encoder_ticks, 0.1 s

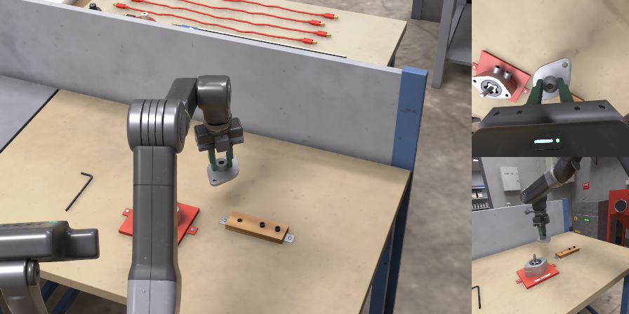R joints -18 50 60 0 70 -19, 672 127 126, 0 0 -100, 60 -80 0, 29. Torso joints 481. Base. Camera -619 -512 1443, 67 31 -67, 38 -92 -5
1846,2615,2727,2046,2847,1835,29,481,0,0,2048

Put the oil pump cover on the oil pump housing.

1795,2570,2789,2044,2832,2193,0,481,0,0,2048
